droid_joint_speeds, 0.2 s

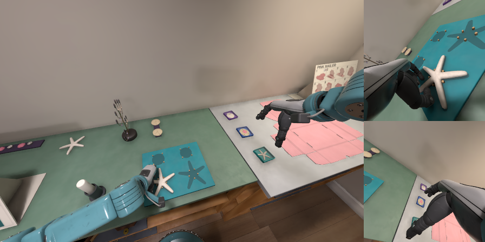R joints 53 63 -23 138 62 -101 52, 425 -286 275, 0 0 -100, 100 0 0, 96, tips 15 -12 123, 21 106 124, 4 106 125. L joints 18 35 -57 132 -5 -89 62, 352 125 11, 0 0 -100, -100 2 0, 14, tips 17 -27 106, 17 -68 107, 6 -44 74. Torso joints 291. Base. Head 0 44. Camera 156 0 570, 72 0 -70, 0 -100 0

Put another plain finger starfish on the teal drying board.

[0.01, -0.01, -0.01, 0.00, 0.00, -0.01, 0.00, 0.00, 0.000, 0.000, 0.000, 0.000, 0.000, 0.000, 0.000, 0.000, 0.000, 0.00, 0.10, 0.28, 0.20, 0.15, -0.27, 0.08, 0.86, 0.000, 0.000, 0.000, 0.000, 0.000, 0.000, 0.000, 0.000, 0.000, 0.000, 0.000, 0.000, 0.00, 0.00, 0.00]
